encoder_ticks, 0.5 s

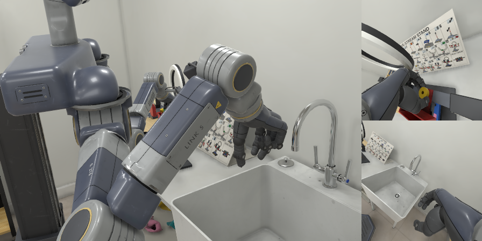R joints 94 81 -51 110 109 -93 -1, 347 -330 494, -7 16 -98, 91 42 0, 35, tips 15 22 124, 23 71 126, 7 72 126, -10 41 66, -21 39 60. L joints 46 31 7 87 -1 -82 -10, 412 587 243, -5 3 -100, -72 -69 1, 22, tips 17 -28 124, 24 -66 125, 6 -66 125, -10 -40 61, -21 -39 55. Torso joints 743. Base. Camera 61 -929 828, 23 91 -36, 96 -27 -8
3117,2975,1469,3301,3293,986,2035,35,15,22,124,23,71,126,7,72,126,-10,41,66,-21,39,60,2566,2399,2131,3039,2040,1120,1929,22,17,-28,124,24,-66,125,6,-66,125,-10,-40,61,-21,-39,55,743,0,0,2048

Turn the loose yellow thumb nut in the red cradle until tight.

3117,2975,1469,3300,3292,986,2035,35,15,22,124,23,71,126,7,72,126,-10,41,65,-21,39,60,2541,2394,2136,3046,1982,1125,2016,31,16,-24,123,23,-70,125,6,-70,125,-10,-40,62,-20,-39,56,743,0,0,2048
